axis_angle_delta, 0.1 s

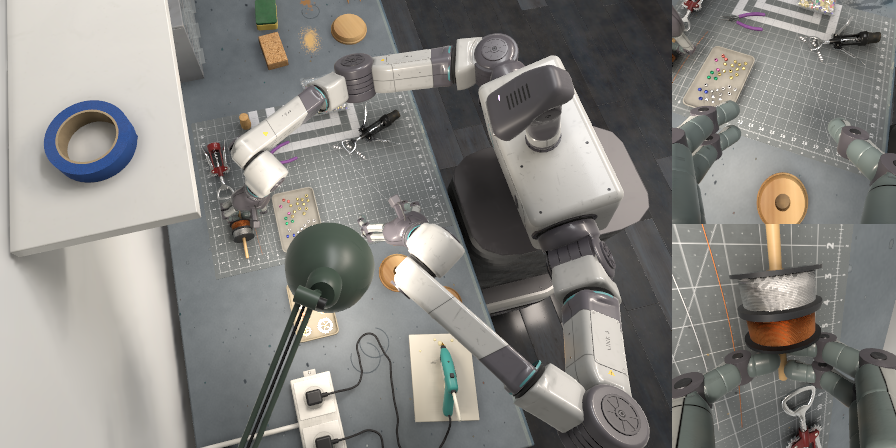R 835 -102 27, 43 0 -90, 90 0 43, 2, tips 0 -12 129, 12 7 132, -12 7 132. L 500 40 210, 18 -64 -75, -96 -27 0, 76, tips 0 47 146, 12 -45 147, -12 -46 147. Camera 699 396 1222, -8 -33 -94, -97 23 1

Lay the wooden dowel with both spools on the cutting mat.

right position: 0.0 0.0 0.0; rotation: -1.00 -0.01 -0.08 0.1; gripper: 0.0; thumb: 0.0 0.8 -0.6; index: 0.0 -0.7 -0.5; middle: 0.0 -0.7 -0.4
left position: 0.0 0.0 -0.1; gripper: 7.6; thumb: 0.0 0.0 0.0; index: 0.0 0.0 0.0; middle: 0.0 0.0 0.0
